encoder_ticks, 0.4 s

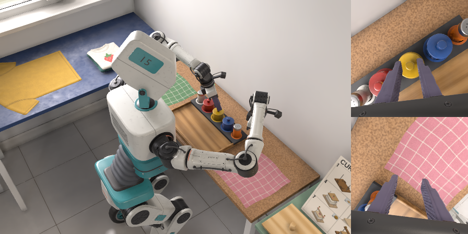R joints 103 51 -84 95 -80 105 -75, 469 -275 132, 0 0 -100, -86 -51 0, 49. L joints 113 23 -99 105 -87 74 -120, 478 17 109, 32 -14 -94, -38 -92 0, 31. Torso joints 216. Base. Camera -419 -1141 1512, 34 61 -71, 86 -51 -3
3219,2627,1090,3129,1139,3243,1198,49,3329,2307,923,3238,1057,2893,682,31,216,0,0,2048

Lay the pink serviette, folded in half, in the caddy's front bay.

3221,2626,1090,3129,1140,3245,1198,50,3366,2252,921,3186,1100,2949,966,52,215,0,0,2048
